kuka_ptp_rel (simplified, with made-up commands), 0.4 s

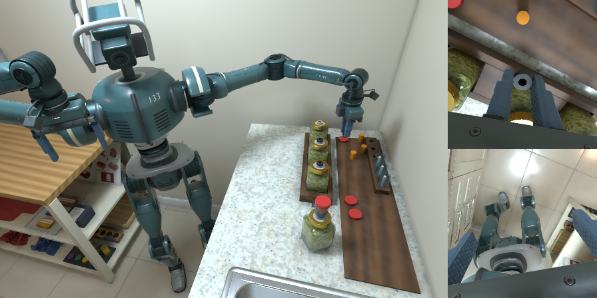R joints 143 41 -102 110 -45 99 -111, 321 -147 395, 0 0 -100, 0 -100 0, 110. L joints 76 100 -77 68 -88 90 41, 264 713 155, 1 0 -100, 95 -30 0, 21. Torso joints 487. Base. Camera 937 93 761, -77 16 -61, 29 95 -11

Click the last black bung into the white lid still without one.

R: PTP_REL {A1 -0.11, A2 0.01, A3 -0.07, A4 0.11, A5 -0.11, A6 -0.14, A7 0.01}
L: PTP_REL {A1 1.21, A2 14.50, A3 0.98, A4 13.30, A5 2.54, A6 3.01, A7 3.51}
L: GRIP(9.5)
SET_torso({t1 1.1})
